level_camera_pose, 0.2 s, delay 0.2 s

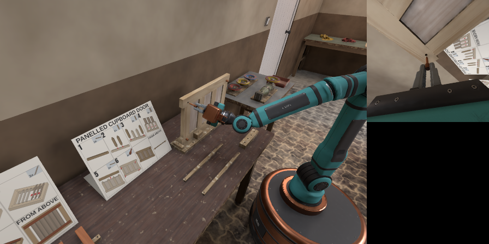R 82 486 815, -90 -14 42, -32 87 -38, 11. Base. Camera 774, 2 58 82, 100 -3 0
R520621454410486542468587462011 B500500500

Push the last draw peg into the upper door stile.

R519621455410486542468587462000
